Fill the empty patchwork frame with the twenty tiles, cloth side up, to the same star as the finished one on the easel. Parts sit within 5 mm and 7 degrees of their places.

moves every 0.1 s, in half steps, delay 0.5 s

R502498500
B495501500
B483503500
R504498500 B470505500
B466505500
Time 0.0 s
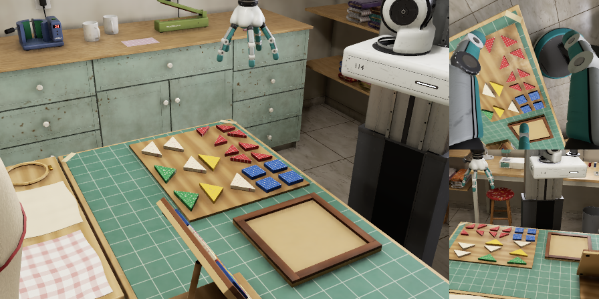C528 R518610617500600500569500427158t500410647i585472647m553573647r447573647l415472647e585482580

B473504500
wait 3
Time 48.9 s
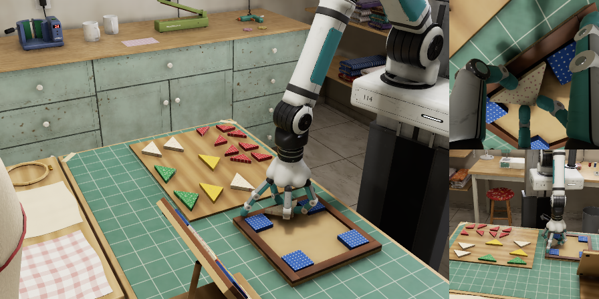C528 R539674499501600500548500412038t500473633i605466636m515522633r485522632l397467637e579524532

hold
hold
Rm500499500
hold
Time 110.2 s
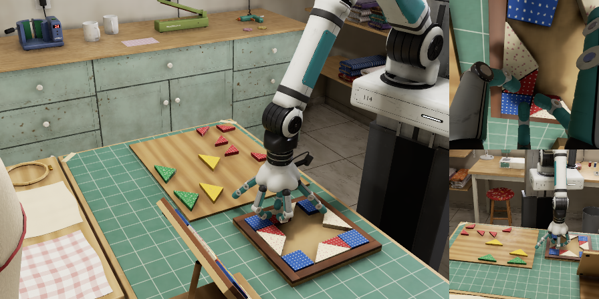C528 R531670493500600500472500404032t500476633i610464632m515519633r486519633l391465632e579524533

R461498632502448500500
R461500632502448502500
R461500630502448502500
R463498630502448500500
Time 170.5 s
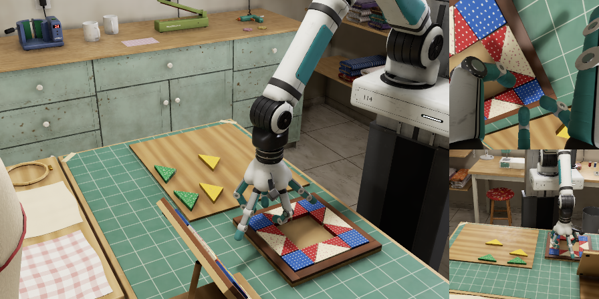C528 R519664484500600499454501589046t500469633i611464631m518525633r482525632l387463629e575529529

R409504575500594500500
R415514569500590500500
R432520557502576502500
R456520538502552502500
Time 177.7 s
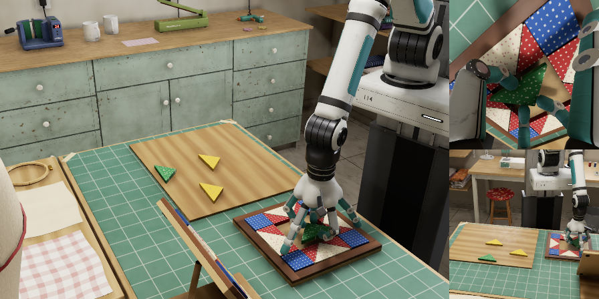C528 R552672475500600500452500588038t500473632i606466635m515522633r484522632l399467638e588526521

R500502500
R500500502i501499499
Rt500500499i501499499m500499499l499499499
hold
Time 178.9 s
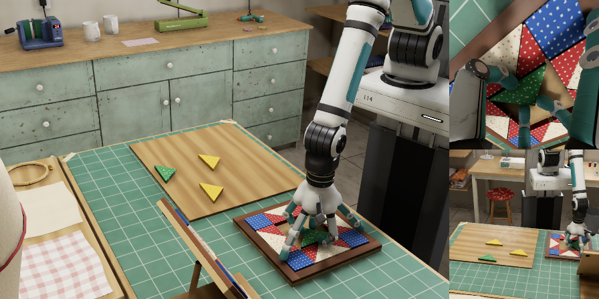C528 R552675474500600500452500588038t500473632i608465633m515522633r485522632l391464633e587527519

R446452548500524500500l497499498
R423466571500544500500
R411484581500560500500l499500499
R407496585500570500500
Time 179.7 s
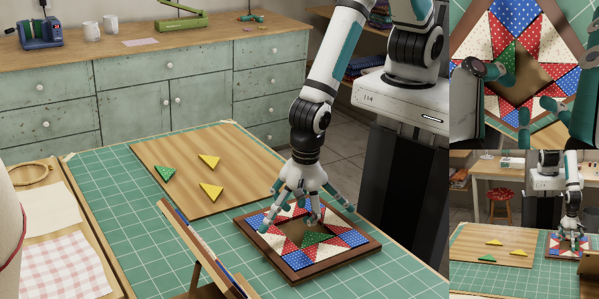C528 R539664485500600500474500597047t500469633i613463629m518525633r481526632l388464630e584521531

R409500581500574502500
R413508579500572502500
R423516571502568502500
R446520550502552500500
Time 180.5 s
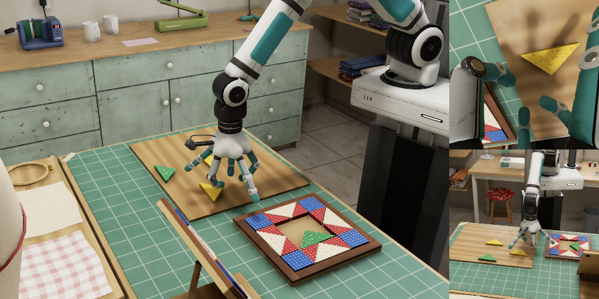C528 R500665520501600499575500566047t500468633i613463630m518525633r481526632l387463629e564530547

hold
hold
hold
hold
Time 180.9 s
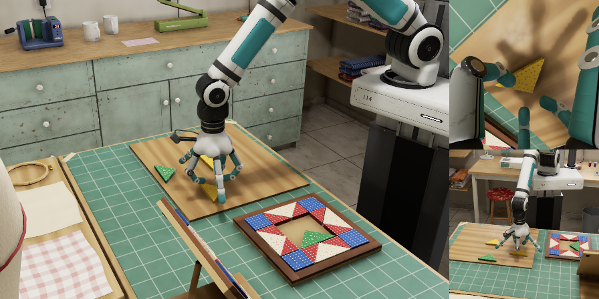C528 R493669526500600500587500549047t500468633i613463630m518525633r481526632l387463629e561533548

R504498500
R504498500500502500500
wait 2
R502518502
R502534502500498500500
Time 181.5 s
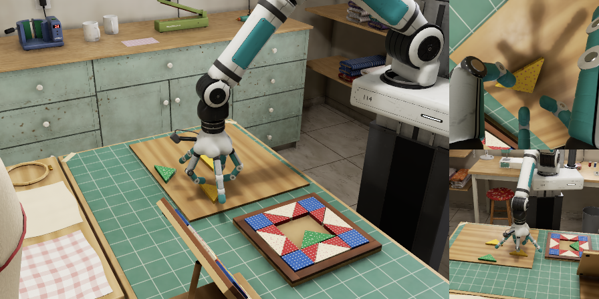C528 R494669525500600500587500550047t500468633i613463630m518525633r481526632l387463629e561533548

R500538500
R500528500
R502518502
R502508502
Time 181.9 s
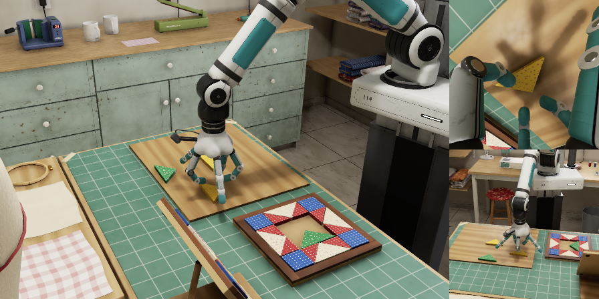C528 R494669525500600500587500549047t500468633i613463630m518525633r481526632l387463629e561533548

R502504502
hold
hold
hold
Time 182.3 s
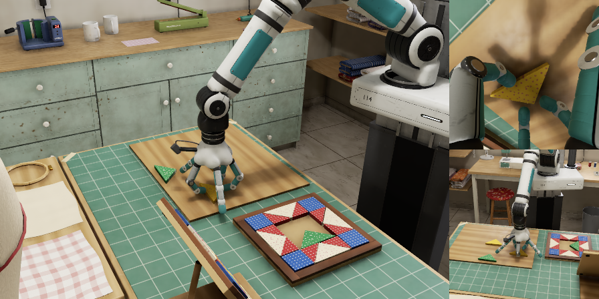C528 R494677525500600500587500549047t500468633i613463630m518525633r481526632l387463629e558538547

Rt500502500m498497500r502497500
Rt500504500m497496500r503496500
Rm497496500
Rm497496500r503496500
Rt500502500m499498500r503496500
Rt500503499m499499499r501499499l501500501
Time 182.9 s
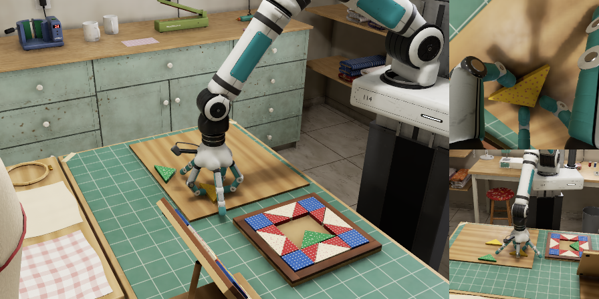C528 R494678525500600500587500549047t500469633i613463630m518525633r481525632l387463629e557538547

Rt500504498i497501502m499498498r501499498l504501504
Ri496501504l505502505
R502494500i496501504
R502484500i494502505l503501503
R506466498500492500500i497501503
R514446494500480500500
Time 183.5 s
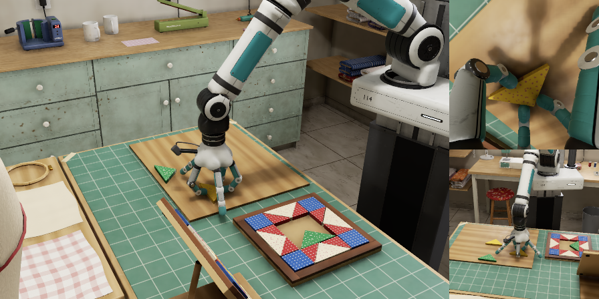C528 R494677525500600500587500549038t500472633i612464630m516521633r484522633l387463629e557538547

R530442482500458500500
R550454470500432500500
R564470460500414500500
R568484455500404500500m497499499l501500500
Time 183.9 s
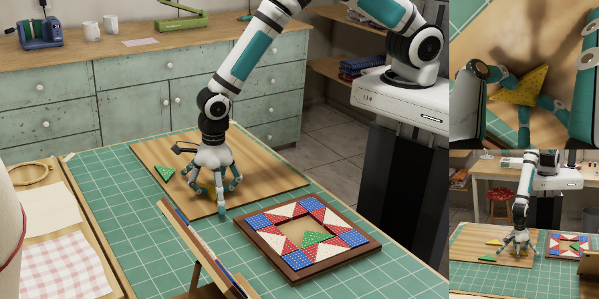C528 R494675525500600500587500550038t500473633i605466636m516521633r484522632l392465634e559536547

R570492455500402500500l501500501
R570496455500402500500i501500499l502501502
R570498455500402498500l504501503
R570498455500400498500l501500501
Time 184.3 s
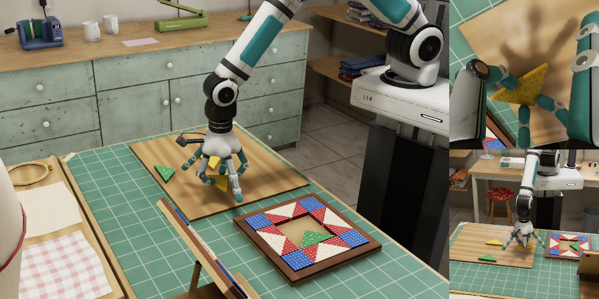C528 R500666521500600500568500573038t500473633i605466636m516521633r484522632l393465635e565529547

R570498455498400498500
R570498455498402500500r502498499l500500499
R570500457500402500500i503499498l499500499
R570498457500402500500l500501500
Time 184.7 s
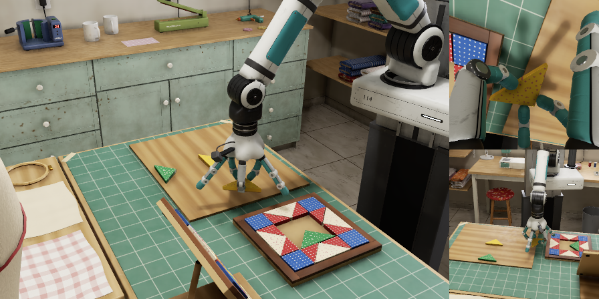C528 R516664510499600500494500600038t500473633i604466637m515522633r484522632l394466636e575522541

R568500455500402498500l504501502
R568504455500402498500
R566512459500402498500
R560522464498406498500
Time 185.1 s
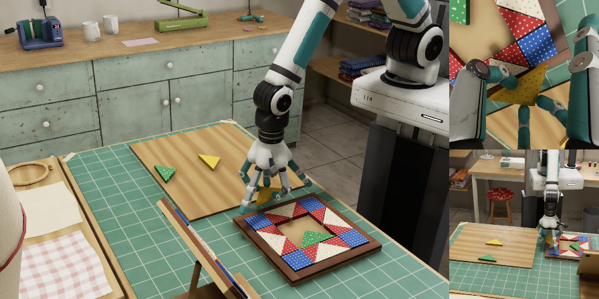C528 R531664500499600500428500570038t500473633i603467638m515522633r484522632l396466637e582519536

R546526472498422500500
R530522484500446500500
R514514494500470500500
R504504500498488498500
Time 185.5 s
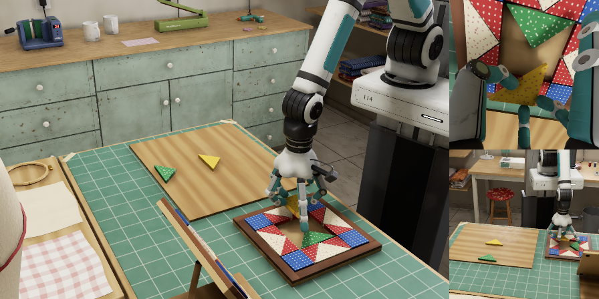C528 R546665491500600501400500504038t500473633i605466636m515522633r484522632l400467639e588519531

hold
hold
hold
hold
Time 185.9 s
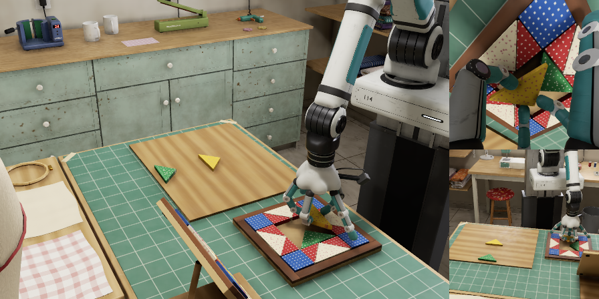C528 R554670485500600501411500455038t500473633i605466636m515522633r484522632l400467639e589521526

hold
R498498504
hold
hold
hold
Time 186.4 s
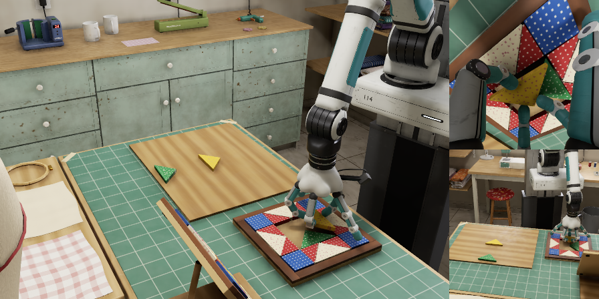C528 R555670485500600500412500452038t500473633i605466636m515522633r484522632l400467639e589521526

R500506504500496500500t500502499r502499499l499500500
R500512504500494500500t500501499i501500499m499499499l498500499
R498514502i502499498l497499498
R500512502500498502500r501500499l496499498
R502510502t500501500i500500499l496499497
R504506502r501500500l497499498
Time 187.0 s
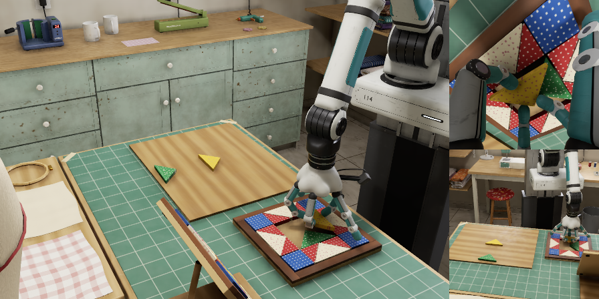C528 R554670485500600500412500452038t500473633i605466636m515522633r484522632l400467639e589521526

R502504502i501500499l496499497
R502504502r501499500
R502502502i502499499l494498495
hold
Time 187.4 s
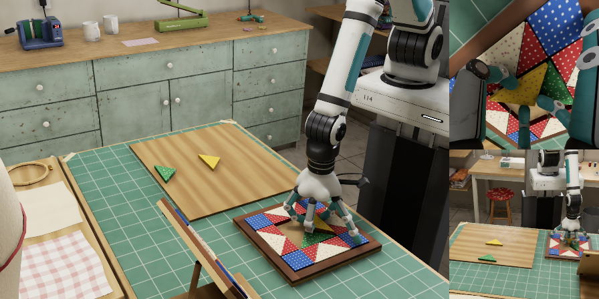C528 R554674485500600500414500449038t500473632i606465635m515522633r484522632l394466636e588523524

Ri501500499
hold
R500498502m500499500
Rt500500499m500499500r500499500
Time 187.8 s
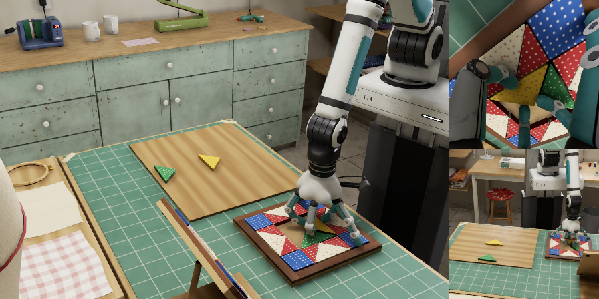C528 R555675485500600500414500450038t500473633i608465633m515522633r484523633l392465634e587524524

R500496502t500499500i500500501m500501500r500501500l501500500
R500494502m500501500r499501500
R500492502t500498500i500499500m501502500r499502500l499500500
R500480504t500496500i502499498m503503500r497503500l497499498
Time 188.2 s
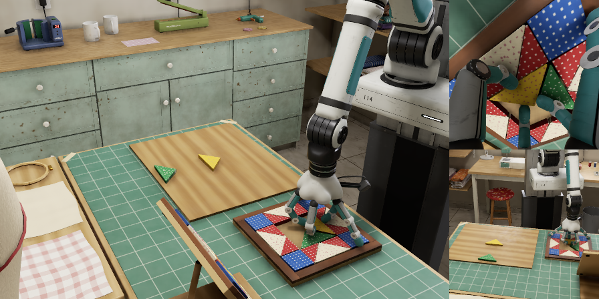C528 R555675485500600500414500450038t500473633i608465633m515522633r484522633l390464632e587524524

R496468506500502500500i503499497m503503500
R472456522500514500500i503499497l498499498
R442452542500532498500i502499498
R418464559500558498500l499500499
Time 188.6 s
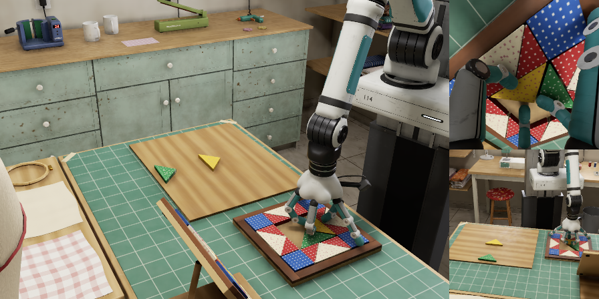C528 R555674485500600500414500450040t500472633i609465633m516523633r484523633l391465632e588523524

R405482567500580500500i501500499
R399494571500594502500
R401498573500600500500
R401500571500600500500
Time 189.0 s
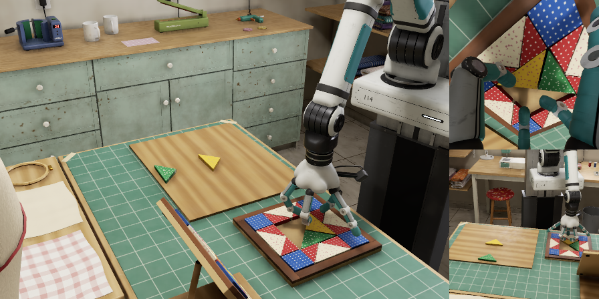C528 R549666489500600500408500460047t500469633i612464630m518525633r482526633l388464630e588519530

R401498571502600502500
R401498571502602502500
R401498571500602502500
R401500571500602502500
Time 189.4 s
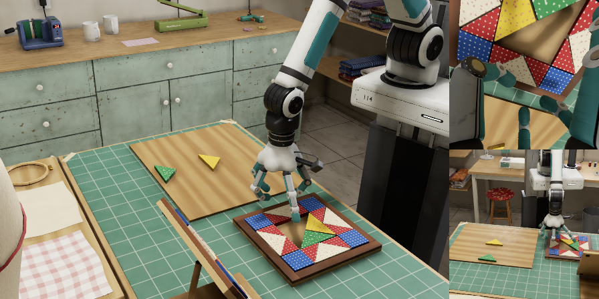C528 R528664503501600499403501524047t500469633i612464629m519525633r481526633l387464629e579520538

R401498571500600500500
R401498569500600500500
R401498569502602502500
R401500569502602502500
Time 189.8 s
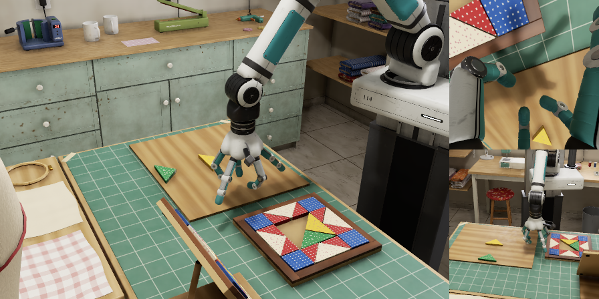C528 R509664516500600500439500579047t500469633i612464629m519525633r481526633l387464629e571524544

R403500569500600502500
R408508565500598502500
R418516559500590502500
R442520542502568500500
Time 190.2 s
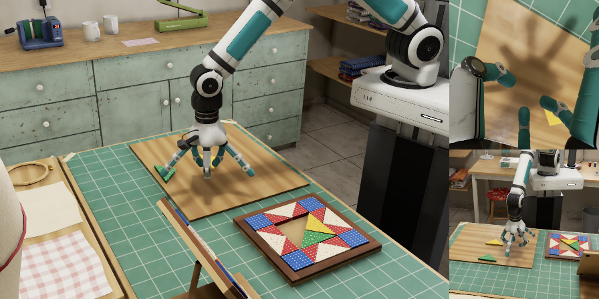C528 R484664533501600500519500598047t500469633i612464629m519525633r481526633l387464629e559534553

R468518524502544500500
R488510508500522502500
hold
hold
